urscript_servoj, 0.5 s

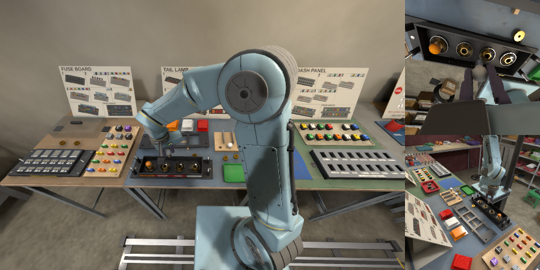R joints -28 23 29 111 -30 58 23, 342 346 128, 0 0 -100, 44 -90 0, 24. Torso joints 471. Base. Camera 17 186 615, 66 1 -76, 2 -100 0
servoj([-0.4919, 0.4036, 0.5067, 1.9376, -0.5220, 1.0120, 0.4058])
rq_move(169)
set_torso([0.471])
set_base([0.000, 0.000, 0.0000])

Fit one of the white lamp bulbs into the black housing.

servoj([-0.5770, 0.5004, 0.5095, 1.9299, -0.5784, 0.9315, 0.4208])
rq_move(205)
